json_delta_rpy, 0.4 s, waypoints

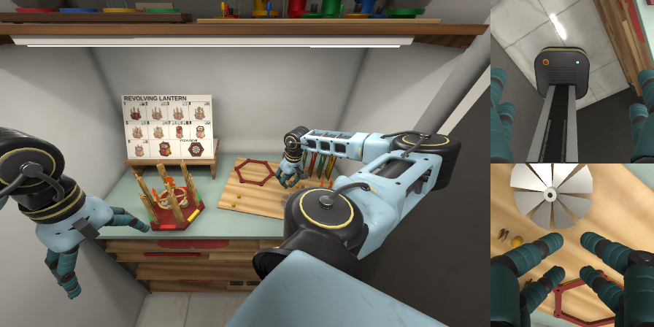R 206 -618 931, 3 -7 -100, 62 79 -4, 14, tips 18 -15 131, 19 15 131, -19 15 131, -19 -15 131. L 404 -80 1114, 0 0 -100, 0 -100 0, 112, tips 19 66 131, 19 -66 131, -19 -66 131, -19 66 131. Base. Head -60 39. Camera 95 -77 1459, 39 -67 -63, -86 -50 0

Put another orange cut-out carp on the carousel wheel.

{"right": {"position": {"x": -58.3, "y": -45.2, "z": -22.7}, "rotation": {"roll": 1.0, "pitch": -1.9, "yaw": -23.6}, "index": {"index_x": 0.0, "index_y": 0.1, "index_z": 0.0}, "middle": {"middle_x": 0.0, "middle_y": 0.6, "middle_z": -0.1}, "ring": {"ring_x": 0.0, "ring_y": 0.1, "ring_z": -0.1}}, "left": {"position": {"x": 0.1, "y": 0.1, "z": -0.1}}, "base": {"forward": -0.1, "left": 0.1, "turn_left": 0.0}, "head": {"pan": 0.1, "tilt": 0.1}}
